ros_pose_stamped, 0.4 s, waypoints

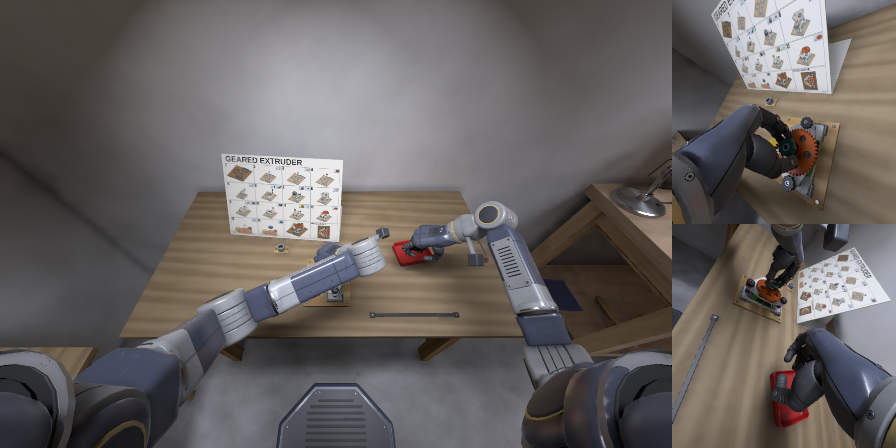R 486 -249 124, 0 1 -100, 34 94 1, 11, tips 17 29 107, 18 65 108, 6 44 74, -10 40 66, -21 39 59. L 468 4 103, 0 0 -100, -72 -70 0, 26, tips 16 -24 125, 24 -65 126, 6 -65 125, -10 -43 56, -22 -41 51. Base. Head 0 50. Camera 111 -2 733, 64 0 -77, 0 -100 0
right_pose: {position: {x: 0.4858, y: -0.2488, z: 0.1245}, orientation: {x: -0.170, y: -0.985, z: -0.004, w: 0.001}}
right_gripper: {position: 0.0107}
right_thumb: {thumb_x: 0.0173, thumb_y: 0.0287, thumb_z: 0.1067}
right_index: {index_x: 0.0176, index_y: 0.0652, index_z: 0.1077}
right_middle: {middle_x: 0.0061, middle_y: 0.0437, middle_z: 0.0742}
right_ring: {ring_x: -0.0099, ring_y: 0.0401, ring_z: 0.0661}
right_little: {little_x: -0.0210, little_y: 0.0391, little_z: 0.0594}
left_pose: {position: {x: 0.4682, y: 0.0038, z: 0.1034}, orientation: {x: -0.921, y: 0.389, z: 0.000, w: 0.001}}
left_gripper: {position: 0.0259}
left_thumb: {thumb_x: 0.0155, thumb_y: -0.0238, thumb_z: 0.1249}
left_index: {index_x: 0.0241, index_y: -0.0649, index_z: 0.1262}
left_middle: {middle_x: 0.0061, middle_y: -0.0647, middle_z: 0.1254}
left_ring: {ring_x: -0.0105, ring_y: -0.0430, ring_z: 0.0557}
left_little: {little_x: -0.0219, little_y: -0.0414, little_z: 0.0512}
base: {forward: 0.0000, left: 0.0000, turn_left: 0.000}
head: {pan: 0.000, tilt: 0.873}

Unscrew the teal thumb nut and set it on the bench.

right_pose: {position: {x: 0.4856, y: -0.2487, z: 0.1247}, orientation: {x: -0.170, y: -0.985, z: -0.003, w: 0.001}}
right_gripper: {position: 0.0110}
right_thumb: {thumb_x: 0.0173, thumb_y: 0.0285, thumb_z: 0.1067}
right_index: {index_x: 0.0170, index_y: 0.0650, index_z: 0.1079}
right_middle: {middle_x: 0.0060, middle_y: 0.0436, middle_z: 0.0735}
right_ring: {ring_x: -0.0100, ring_y: 0.0403, ring_z: 0.0660}
right_little: {little_x: -0.0212, little_y: 0.0392, little_z: 0.0590}
left_pose: {position: {x: 0.4683, y: 0.0034, z: 0.1061}, orientation: {x: -0.753, y: 0.658, z: 0.001, w: 0.002}}
left_gripper: {position: 0.0370}
left_thumb: {thumb_x: 0.0155, thumb_y: -0.0198, thumb_z: 0.1249}
left_index: {index_x: 0.0241, index_y: -0.0725, index_z: 0.1258}
left_middle: {middle_x: 0.0061, middle_y: -0.0722, middle_z: 0.1254}
left_ring: {ring_x: -0.0099, ring_y: -0.0407, ring_z: 0.0605}
left_little: {little_x: -0.0210, little_y: -0.0387, little_z: 0.0554}
base: {forward: 0.0000, left: -0.0001, turn_left: 0.000}
